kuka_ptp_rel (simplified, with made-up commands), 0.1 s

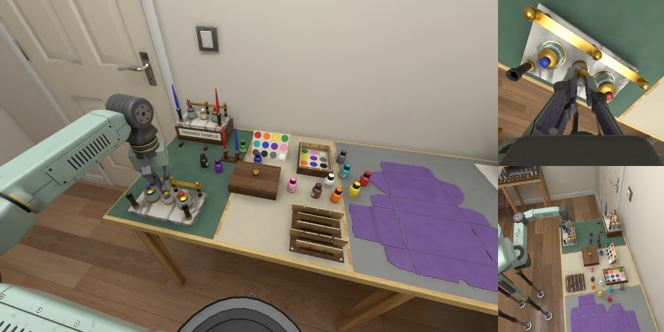R joints -78 101 82 104 78 95 142, 669 205 93, 0 0 -100, 18 -98 0, 11. Torso joints 572. Base. Camera 239 -9 547, 73 -8 -68, -11 -99 0

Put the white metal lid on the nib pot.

PTP_REL {A1 -0.10, A2 -0.28, A3 0.32, A4 0.28, A5 0.35, A6 -0.29, A7 -0.09}
GRIP(0.0)
